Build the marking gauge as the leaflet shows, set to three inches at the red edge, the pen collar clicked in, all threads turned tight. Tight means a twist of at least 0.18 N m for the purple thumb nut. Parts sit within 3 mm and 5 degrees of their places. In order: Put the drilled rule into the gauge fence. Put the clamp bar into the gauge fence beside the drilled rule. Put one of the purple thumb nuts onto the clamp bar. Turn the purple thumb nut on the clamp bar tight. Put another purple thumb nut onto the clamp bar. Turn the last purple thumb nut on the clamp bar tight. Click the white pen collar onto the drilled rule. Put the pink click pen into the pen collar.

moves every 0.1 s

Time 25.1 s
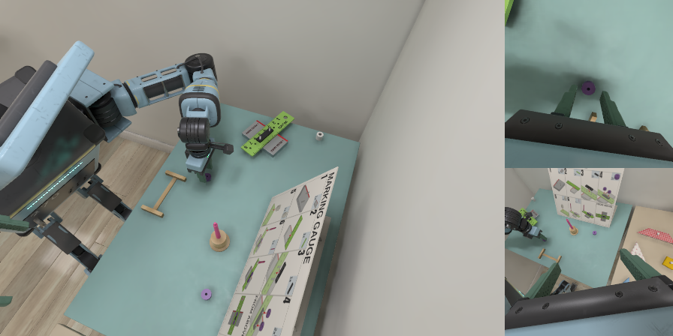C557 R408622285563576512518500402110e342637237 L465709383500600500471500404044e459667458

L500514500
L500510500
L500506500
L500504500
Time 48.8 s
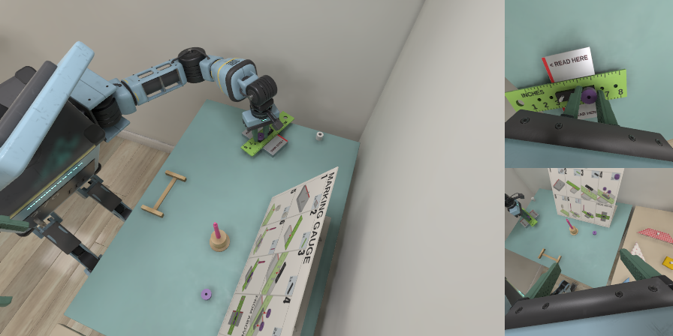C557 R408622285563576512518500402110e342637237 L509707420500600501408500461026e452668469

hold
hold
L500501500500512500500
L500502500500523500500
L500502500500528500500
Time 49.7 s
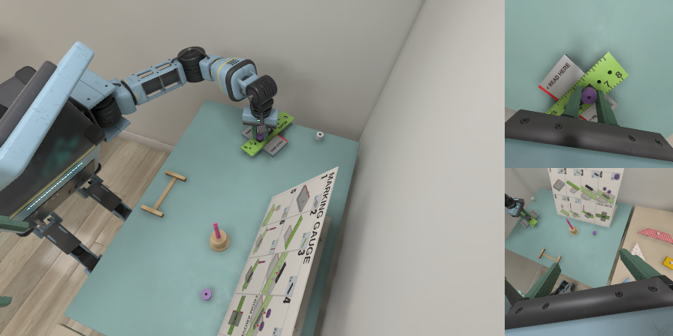C557 R407622285563576512518500402110e342637237 L509707420500600500403500523026e452667469

L500503501500528500500
L500503501500528500500
L500503501500529500500
L500503501500529500500
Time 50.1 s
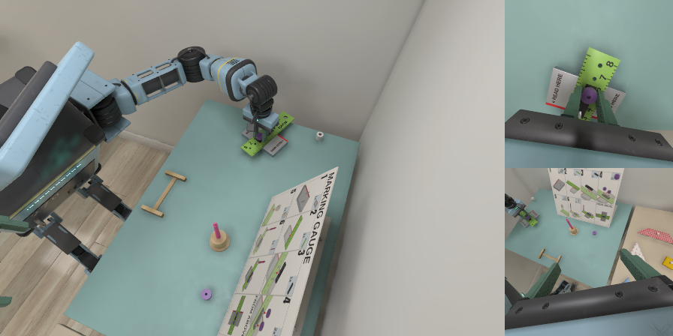C557 R408622285563576512518500402110e342637237 L509707420500600500421500561026e452667469

L500503501500528500500
L500503501500528500500
L500503501500528499500
L500503501500528499500
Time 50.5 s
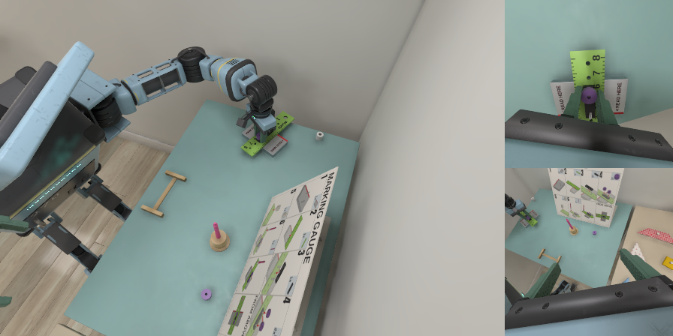C557 R408622285563576512518500402110e342637237 L509707420500600500452500588026e452668469

L500503501500529500500
L500503501500529500500
L500503501500528500500
L500503502500528500500
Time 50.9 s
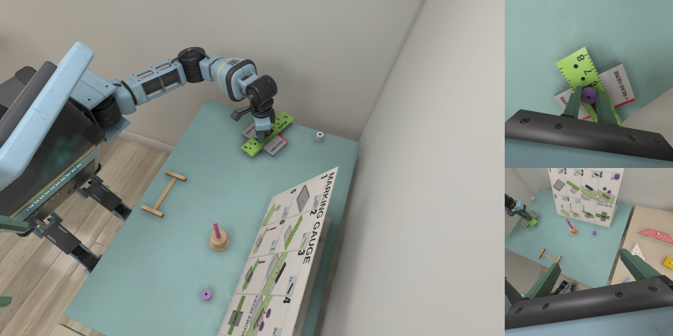C557 R408622285563576512518500402110e342637237 L509707420500600500492500600026e452668469

L500503502500529500500
L500503502500529500500
L501503501500526500500
L501503501500516500500
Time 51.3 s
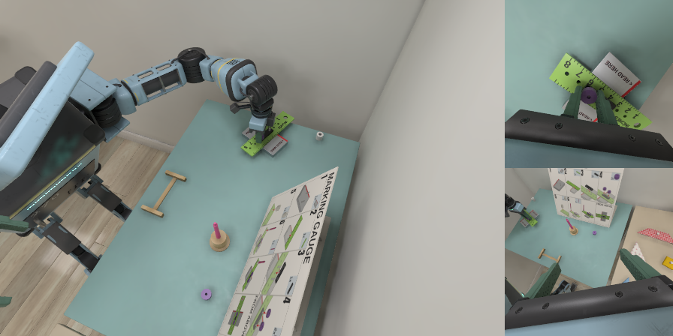C557 R407622285563576512518500402110e342637237 L509708420500600500530500595026e452668469

L501503502500506500500
hold
hold
L501501500
hold
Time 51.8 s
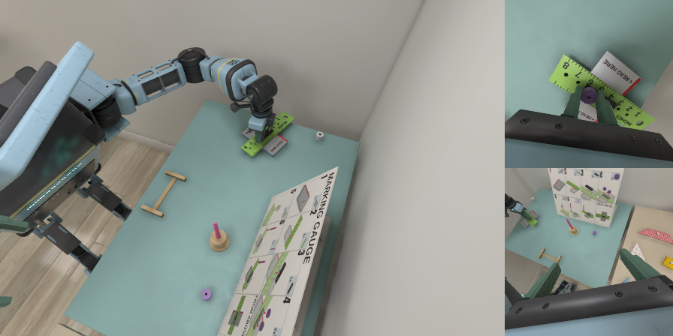C557 R407622285563576512518500402110e342637237 L509708420500600500533500595026e452668469

hold
hold
L500500500
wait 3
L500502501500496500511
L500503501500489500500
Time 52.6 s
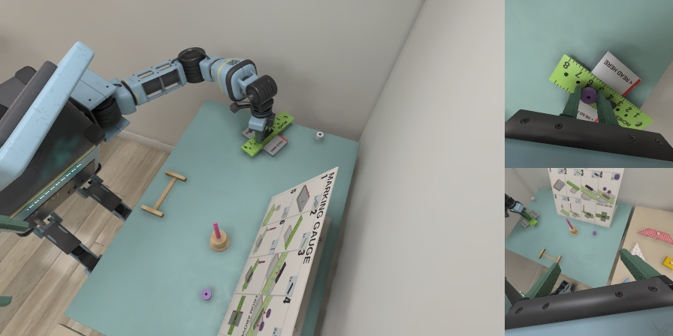C557 R408622285563576512518500402110e342637237 L509708420500600500528500596035e452668469

L500503501500471500500
L500502501500454500500
L499502501499445501500
L499502500499443501500
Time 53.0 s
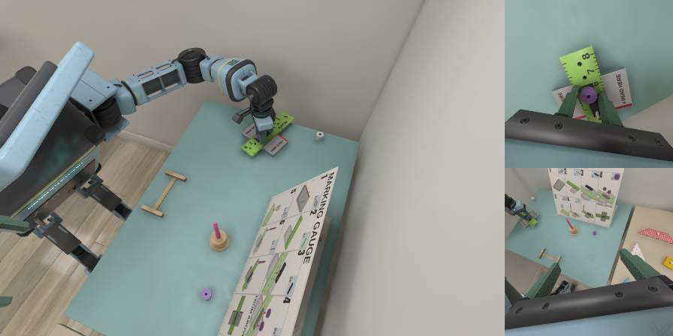C557 R408622285563576512518500402110e342637237 L509708421500600500462500593037e452669469

L499503500500443501500
L500501499500443500500
L500500499500443500500e499498501
L500499500500443500500
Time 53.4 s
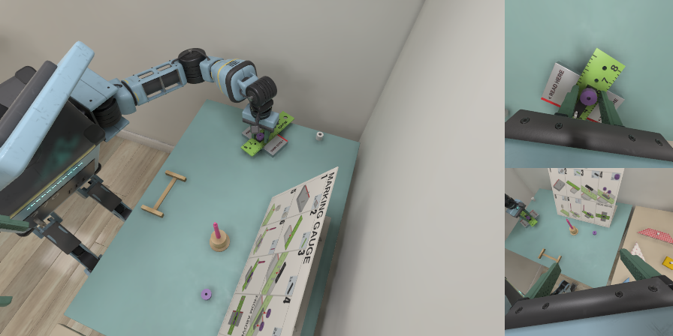C557 R408622285563576512518500402110e342637237 L509708420500600500406500533037e452669469

L500499500500443500500
L500500500499446500500
L500501501500461501500
L499501502500478501462
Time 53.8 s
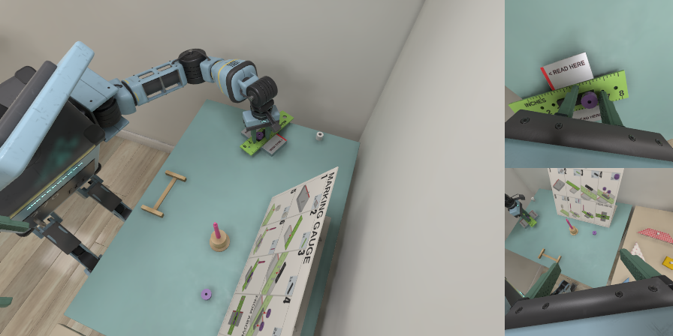C557 R408622285563577512518501402110e342637237 L510708420500600500405500468038e452669468

L499501502500490500500
hold
hold
hold
hold
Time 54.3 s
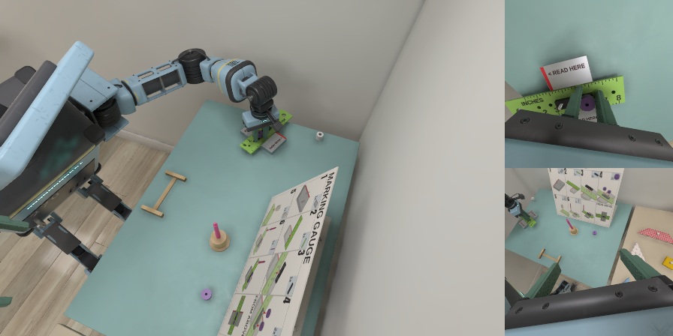C557 R408622285563576512518500402110e342637237 L509708420501600500407500462025e452669469

L499501502501512500500
L499502502501523500500
L500502502501528500500
L501503502501529500500
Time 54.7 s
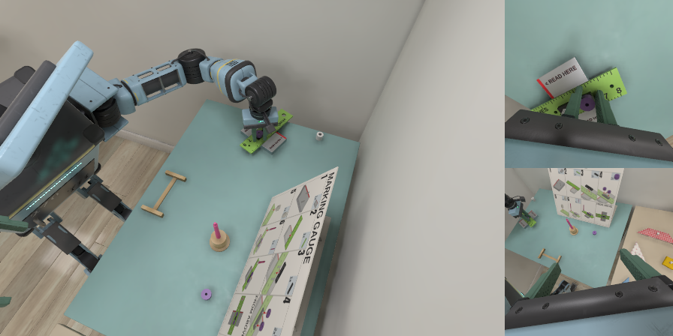C557 R407622285563576512518500402110e342637237 L509708420500600500400500493025e452669469

L502503502501529500500
L502503502500529500500
L502503502500530499500e499497502
L502503501500529499500
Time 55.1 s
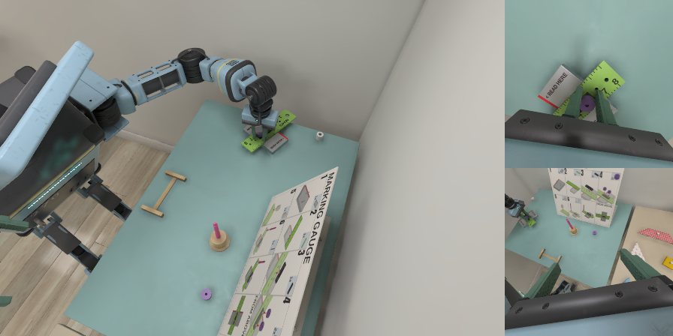C557 R407622285563576512518500402110e342637237 L509708421500600500406500534024e452669469

L502502500500522499500
L502502499500515500500
L501502499500512500500
L502502499500511499500
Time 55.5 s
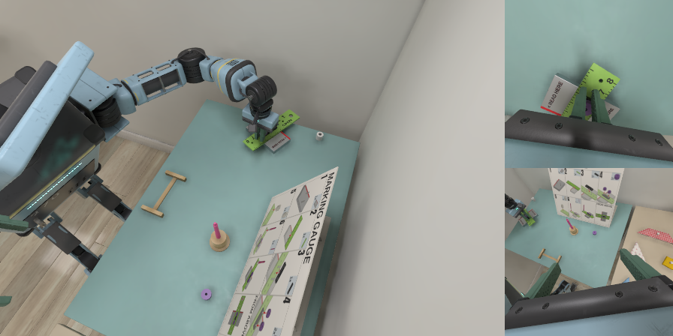C557 R407622285563576512518500402110e342637237 L509709421500600500415500552003e452669469

L502502500501511499500
L500500500500510500500
L500500500500507500500
hold
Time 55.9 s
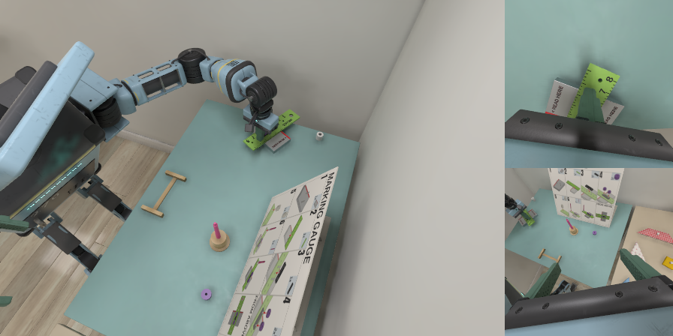C557 R408622285563576512518500402110e342637237 L509709421500600500422500562000e452669469

L500500500
hold
hold
L500497500
L500493500500500500540
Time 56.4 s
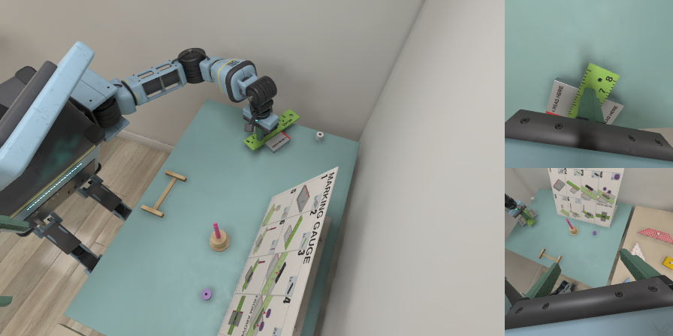C557 R408622285563576512518500402110e342637237 L509708421500600500422500562000e452669469

L500482500500498500540
L500471501500495500540
L501473501500479500529
L501483501500461500500
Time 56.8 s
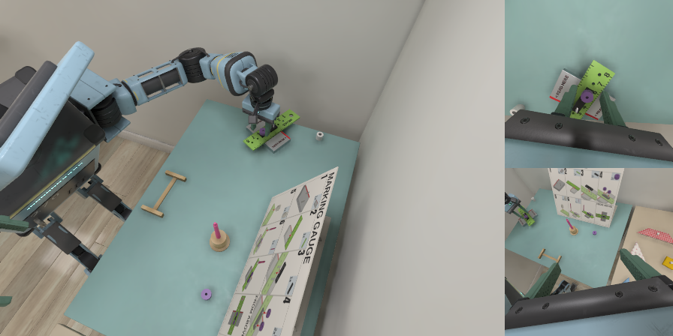C557 R408622285563576512518500402110e342637237 L509699421500600500414500551043e453667467

L502492502500451500500
L502496502500448500500
L501498501500447501500
L501498501499447500500
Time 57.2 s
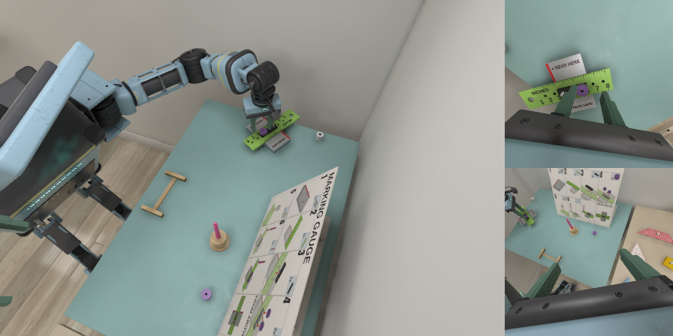C557 R408622285563576512518500402110e342637237 L510696421500600500405500468044e454667466

L502497501499447500500e500498500
L502498502500448500500
L501498501500448500500
L501498501500447500500
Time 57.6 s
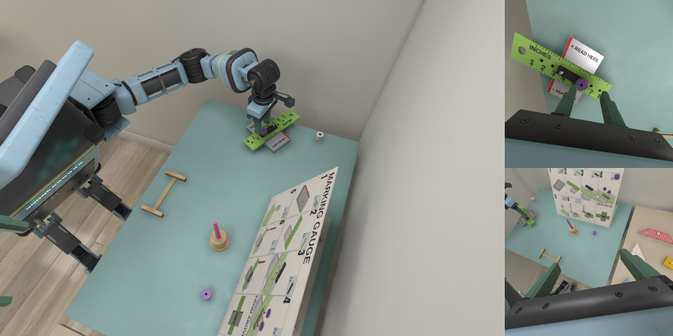C557 R408622285563576512518500402110e342637237 L511695422500600500455500411044e454667466

L502498501500447500500
L502498502500447500500e500498500
L501498502499448500500
L501497502499448500500
